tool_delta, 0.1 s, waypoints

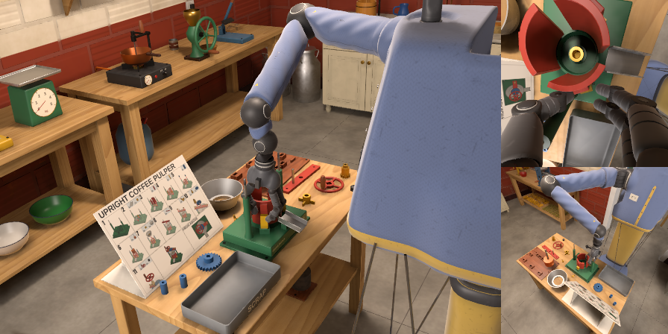R -20 926 1423, -8 99 8, 89 10 -45, 35, tips 0 -30 177, 15 29 178, -15 28 178. Base. Camera 1057, -3 47 88, 100 6 0

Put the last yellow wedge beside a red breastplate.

R506504475500500500500t500500500i500500500m500500500 B500500500
